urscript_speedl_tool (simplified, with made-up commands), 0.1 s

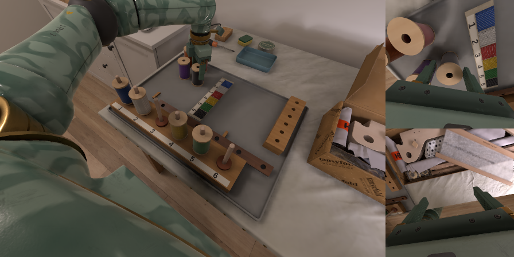R 583 140 -4, 0 100 0, 81 0 -59, 110. L 21 396 533, -2 100 0, 33 1 -94, 65. Base. Head 36 57. Camera 463, 0 84 54, 100 0 0

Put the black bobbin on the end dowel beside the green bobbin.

right: speedl(in_tool([0.000, 0.000, 0.000, 0.00, 0.00, 0.00]), a=5)
right: rq_move(0)
left: speedl(in_tool([0.000, 0.000, 0.000, 0.00, 0.00, 0.00]), a=5)
left: rq_move(104)
set_base([0.000, 0.000, 0.00])
set_head([0.00, 0.00])
